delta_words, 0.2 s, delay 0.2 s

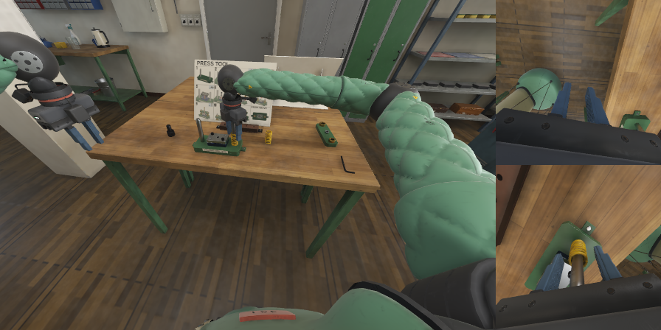R -55 378 584, 0 100 0, 63 0 -77, 52. L -450 284 393, 0 100 0, 31 0 95, 26. Camera 1315, 0 69 73, 100 0 0

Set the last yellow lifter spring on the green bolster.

R right 22 up 38 away 18 L right 0
